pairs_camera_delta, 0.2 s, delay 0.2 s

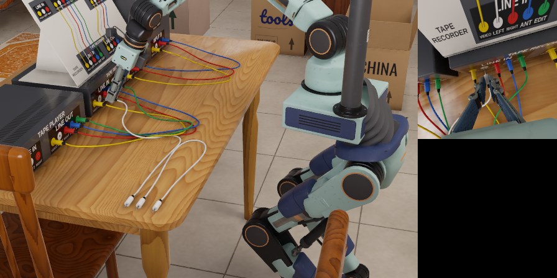R -281 -131 1861, -40 74 54, 29 -45 84, 11. Base. Camera 1571, -1 -88 -47

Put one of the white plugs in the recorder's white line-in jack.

position x=-11 y=-1 z=+3 rotation rx=-0.2 ry=+0.2 rz=-0.4 grip=-11 | base forward=+0 left=+0 turn_left=+0.0
